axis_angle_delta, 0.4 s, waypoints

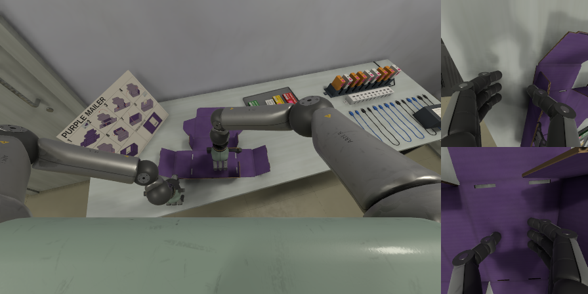R 485 3 20, 0 0 -100, -100 -4 0, 45, tips 0 -33 145, 23 31 146, 0 30 146, -23 30 146. L 335 193 44, 31 2 -95, 95 4 31, 44, tips 0 31 145, 23 -30 147, 0 -30 146, -23 -30 147. Base. Head 0 60. Camera 118 1 801, 50 0 -87, 0 -100 0

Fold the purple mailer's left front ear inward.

right position: -0.2 -0.1 -1.0; rotation: -0.11 0.99 0.04 0.5; gripper: 2.5; thumb: 0.0 1.0 -0.2; index: 0.0 -0.5 0.0; middle: 0.0 -0.4 -0.1; ring: 0.0 -0.5 -0.1
left position: 4.4 -1.4 1.7; rotation: -0.04 1.00 0.00 3.9; gripper: 4.7; thumb: 0.0 0.2 0.1; index: 0.0 -0.1 0.0; middle: 0.0 -0.1 0.0; ring: 0.0 -0.1 0.0
base: 0.0 0.0 0.0
head: 0.2 -0.1
